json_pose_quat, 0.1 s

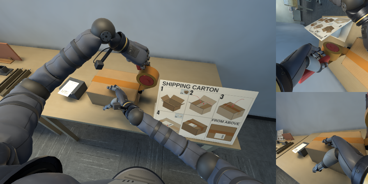R 461 249 149, 5 85 -52, 96 9 25, 96, tips 15 -12 123, 21 105 125, 4 107 125, -13 107 121, -23 100 104. L 567 100 318, 63 0 -77, 24 95 19, 18, tips 20 -31 125, 27 -66 126, 4 -60 126, -12 -53 121, -28 -55 109. Base. Head 12 53. Camera 122 13 694, 59 12 -79, 20 -98 0
{"right": {"position": [0.461, 0.249, 0.149], "rotation": [0.277, -0.542, -0.685, -0.401], "gripper": 0.096, "thumb": [0.015, -0.012, 0.123], "index": [0.021, 0.105, 0.125], "middle": [0.004, 0.107, 0.125], "ring": [-0.013, 0.107, 0.121], "little": [-0.023, 0.100, 0.104]}, "left": {"position": [0.567, 0.100, 0.318], "rotation": [0.333, 0.145, 0.930, 0.052], "gripper": 0.018, "thumb": [0.020, -0.031, 0.125], "index": [0.027, -0.066, 0.126], "middle": [0.004, -0.060, 0.126], "ring": [-0.012, -0.053, 0.121], "little": [-0.028, -0.055, 0.109]}, "base": [0.000, 0.000, 0.000], "head": [0.203, 0.919]}

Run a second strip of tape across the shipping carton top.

{"right": {"position": [0.460, 0.249, 0.139], "rotation": [0.289, -0.554, -0.677, -0.389], "index": [0.021, 0.105, 0.124], "ring": [-0.017, 0.105, 0.121], "little": [-0.030, 0.091, 0.108]}, "left": {"position": [0.568, 0.107, 0.317], "rotation": [0.330, 0.150, 0.929, 0.072], "gripper": 0.003, "thumb": [0.009, -0.067, 0.106], "index": [0.020, -0.041, 0.117], "middle": [0.005, -0.052, 0.122], "ring": [-0.012, -0.051, 0.120]}}
